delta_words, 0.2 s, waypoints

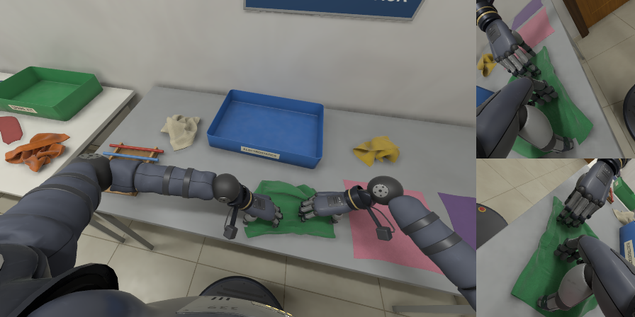R 261 624 228, 0 100 -1, -99 0 12, 76, tips 15 1 125, 21 93 125, 4 93 125, -12 94 121, -28 92 108. L 72 623 219, 0 100 0, -100 0 5, 76, tips 15 -1 125, 21 -92 126, 4 -92 125, -12 -92 122, -27 -91 108. Base. Head 10 52. Camera 642, 0 79 61, 100 0 0

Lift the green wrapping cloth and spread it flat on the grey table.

R down 2 away 1 tipaway 0 close 1t500499500i500501500m500500500r500500500l500502500 L down 2 away 1 close 1t500500500i500500500m500500500r500501500l499497499 B499500500 E500500
